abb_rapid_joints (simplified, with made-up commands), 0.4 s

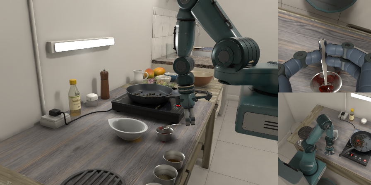R joints -28 57 36 146 -25 9 -113, 311 -20 67, -19 3 -98, -32 94 9, 3, tips 0 -11 108, 10 8 109, -10 7 110. Torso joints 729. Camera 159 744 426, 42 -86 -30, -90 -44 1
MoveAbsJ [-28.3,57.2,36.0,145.8,-24.9,9.0,-113.2], v10, fine, tool0;
g_MoveTo 3.3;
Set_thumb [0.0,-10.5,108.0];
Set_index [9.7,7.5,108.5];
Set_middle [-9.7,6.9,109.7];
Set_torso [729.4];

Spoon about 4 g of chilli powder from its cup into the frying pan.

MoveAbsJ [-34.1,59.1,37.3,138.9,-9.4,21.5,-109.6], v80, fine, tool0;
g_MoveTo 0.0;
Set_thumb [0.0,-6.0,104.9];
Set_index [9.7,4.8,107.3];
Set_middle [-9.7,2.0,106.5];
Set_torso [728.5];
